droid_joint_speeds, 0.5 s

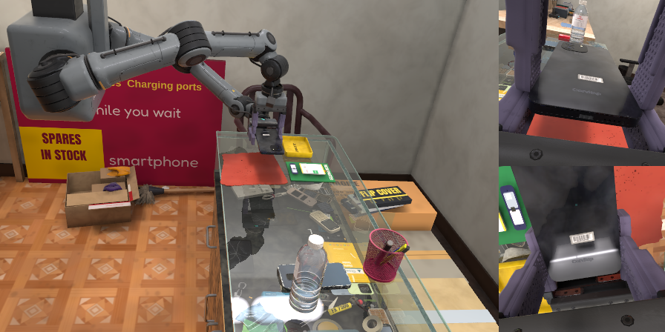R joints 111 -11 -129 47 -72 44 58, 613 -5 1095, 0 0 -100, -100 0 0, 75. L joints 73 26 -107 63 24 51 -95, 613 -24 1066, 0 -100 0, -100 0 0, 79. Torso joints 461. Base. Camera 355 -1321 1723, 14 86 -50, 99 -11 9

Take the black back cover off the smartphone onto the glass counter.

[0.02, -0.01, -0.01, -0.02, -0.01, 0.03, -0.01, 0.31, 0.00, 0.00, 0.00, 0.00, 0.00, 0.00, 0.00, 0.27, 0.000, 0.000, 0.000, 0.000]
